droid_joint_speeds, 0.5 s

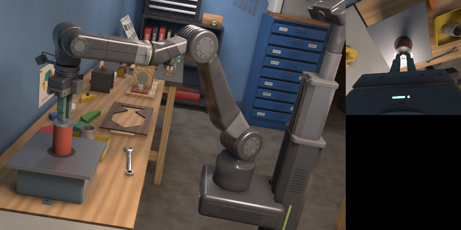R joints -35 45 40 0 95 -134, 618 309 226, 0 0 -100, -19 -98 0, 16. Torso joints 347. Base. Camera 269 1303 648, 4 -94 -34, -98 -10 16

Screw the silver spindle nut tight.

[0.00, 0.01, -0.01, 0.00, 0.02, 1.75, 0.94, 0.000, 0.000, 0.000, 0.000]
